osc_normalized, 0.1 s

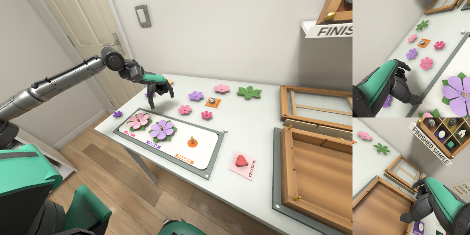R 481 -216 970, 0 0 -100, 100 -1 0, 57, tips 15 -2 124, 15 96 125, 6 43 74, -10 40 66, -22 39 59. L 499 333 887, 0 -1 -100, -93 38 0, 57, tips 15 2 124, 15 -96 125, 6 -43 74, -9 -40 66, -21 -39 59. Base. Head 31 30. Camera 202 47 1163, 57 45 -69, 50 -86 -15

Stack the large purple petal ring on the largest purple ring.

[0.000, 0.000, 0.000, 0.000, 0.000, 0.000, -0.19, 0.000, 0.000, 0.000, 0.000, 0.000, 0.000, 0.000, 0.000, 0.000, 0.000, 0.000, 0.000, 0.000, 0.000, 0.000, 0.107, -0.059, -0.013, 0.007, 0.001, -0.114, -0.19, 0.000, 0.000, 0.000, 0.000, 0.000, 0.000, 0.000, 0.000, 0.000, 0.000, 0.000, 0.000, 0.000, 0.000, 0.000, 0.000, 0.000, 0.000, 0.000, 0.000]
